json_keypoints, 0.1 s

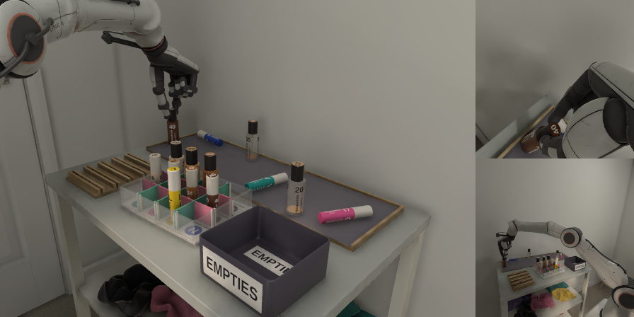R 806 376 910, 2 0 -100, 97 26 2, 7, tips 21 46 176, 22 87 178, 9 62 96, -14 57 85, -30 58 77. Base. Camera 115 -455 1200, 71 60 -38, 65 -76 1
{"arm": {"points": [803.5, 375.2, 1030.0, 792.7, 372.2, 909.8, 818.5, 379.1, 910.3], "thumb": [21.3, 46.2, 176.3], "index": [22.5, 86.5, 177.8], "middle": [9.4, 61.8, 95.8], "ring": [-13.8, 57.5, 85.3], "little": [-30.1, 57.6, 76.8]}, "base": [0.0, 0.0, 0.000]}

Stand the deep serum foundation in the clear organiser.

{"arm": {"points": [803.1, 375.0, 1031.7, 795.6, 372.9, 911.6, 814.9, 378.1, 911.9], "thumb": [22.4, 57.3, 173.2], "index": [23.8, 75.7, 174.6], "middle": [9.4, 61.8, 91.8], "ring": [-13.8, 58.4, 81.3], "little": [-30.1, 58.6, 73.8]}, "base": [-0.1, 0.0, 0.000]}
